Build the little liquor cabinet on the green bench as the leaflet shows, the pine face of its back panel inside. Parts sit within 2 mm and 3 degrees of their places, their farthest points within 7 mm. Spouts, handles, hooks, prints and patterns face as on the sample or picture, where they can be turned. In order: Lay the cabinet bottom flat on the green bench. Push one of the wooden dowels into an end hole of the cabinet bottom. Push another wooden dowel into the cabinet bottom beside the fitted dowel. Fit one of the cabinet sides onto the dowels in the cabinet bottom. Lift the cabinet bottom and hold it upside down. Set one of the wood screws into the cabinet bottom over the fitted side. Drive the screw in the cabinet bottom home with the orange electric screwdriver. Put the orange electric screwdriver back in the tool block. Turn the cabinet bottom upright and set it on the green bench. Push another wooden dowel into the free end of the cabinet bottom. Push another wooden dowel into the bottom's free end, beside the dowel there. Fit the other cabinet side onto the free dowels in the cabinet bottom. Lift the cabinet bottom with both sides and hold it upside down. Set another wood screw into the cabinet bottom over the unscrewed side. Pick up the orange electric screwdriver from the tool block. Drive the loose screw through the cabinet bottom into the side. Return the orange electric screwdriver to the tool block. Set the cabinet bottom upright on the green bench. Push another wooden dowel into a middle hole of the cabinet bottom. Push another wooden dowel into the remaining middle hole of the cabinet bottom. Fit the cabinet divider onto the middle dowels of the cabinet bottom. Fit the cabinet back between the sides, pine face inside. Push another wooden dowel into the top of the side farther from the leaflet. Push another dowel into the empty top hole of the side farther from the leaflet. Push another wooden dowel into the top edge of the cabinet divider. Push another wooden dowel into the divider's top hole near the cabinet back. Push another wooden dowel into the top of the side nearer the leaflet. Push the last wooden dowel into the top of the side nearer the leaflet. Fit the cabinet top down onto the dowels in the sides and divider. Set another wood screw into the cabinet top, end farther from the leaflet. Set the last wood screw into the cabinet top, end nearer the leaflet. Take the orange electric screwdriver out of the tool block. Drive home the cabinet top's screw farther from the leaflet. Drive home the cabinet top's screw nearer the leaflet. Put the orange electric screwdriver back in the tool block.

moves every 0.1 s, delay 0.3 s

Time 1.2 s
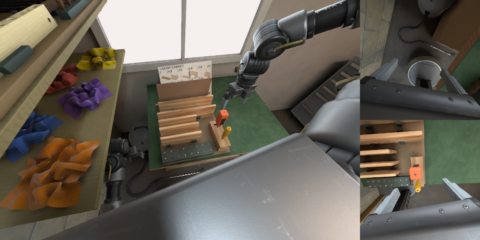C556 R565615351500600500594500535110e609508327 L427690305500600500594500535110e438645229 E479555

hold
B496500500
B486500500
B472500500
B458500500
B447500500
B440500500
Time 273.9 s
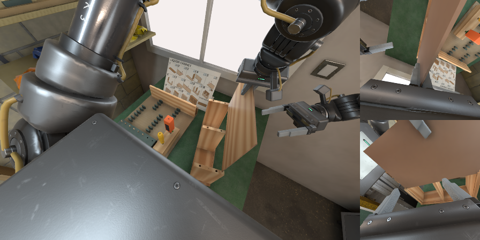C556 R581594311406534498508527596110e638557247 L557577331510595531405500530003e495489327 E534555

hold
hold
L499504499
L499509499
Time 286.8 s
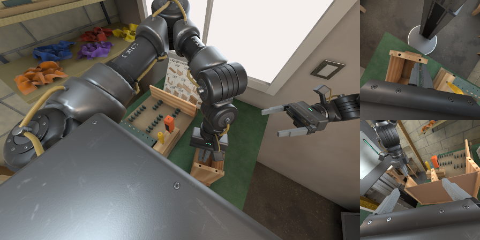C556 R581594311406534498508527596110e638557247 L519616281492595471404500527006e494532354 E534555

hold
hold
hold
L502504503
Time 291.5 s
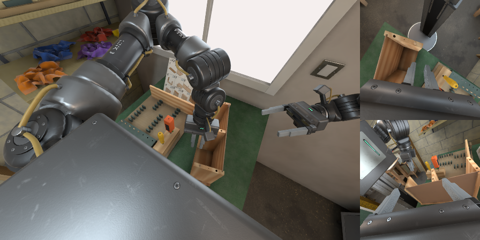C556 R581594311406534498508527596110e638557247 L515615299494596471402500518022e476532361 E534555

L462505542501490500500
L460509540501490500500
L459512537501490500500
L458516533501490500500
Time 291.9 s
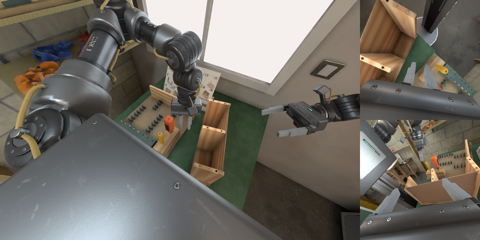C556 R581594311406534498508527596110e638557247 L503614319499596471400500504022e450531365 E534555

L456520530500490501500
L456523526500490501500e452516486
L455526523501490500500e452516483
L456530519501490500500e454518482
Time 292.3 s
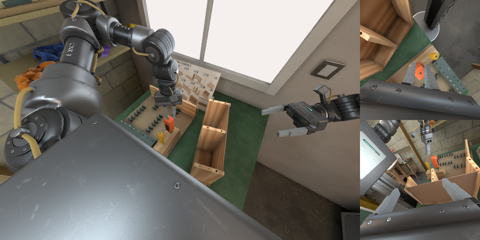C556 R581594311406534498508527596110e638557247 L486619335504596472401500489022e425537363 E534555

L456533516500489500500e459518480
L458536512500490500500
L460538509500490500500
L461541505500490500500
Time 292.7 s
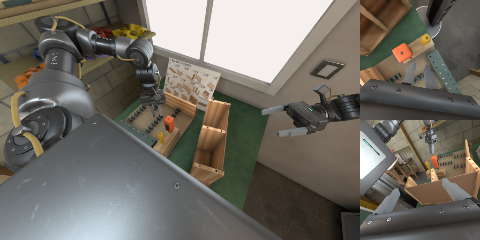C556 R581594311406534498508527596110e638557247 L468630344507596473403500475022e405545357 E534555

L463542502500490500500
L464544499500490500500
L467545497500490500500
L470545495499490500500
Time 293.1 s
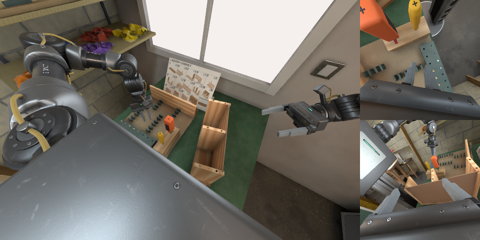C556 R581594311406534498508527596110e638557247 L451645348512596473408500461022e392552348 E534555

L474542494499491499500
L480532495500493499500
L487522496500495500500
L495510498
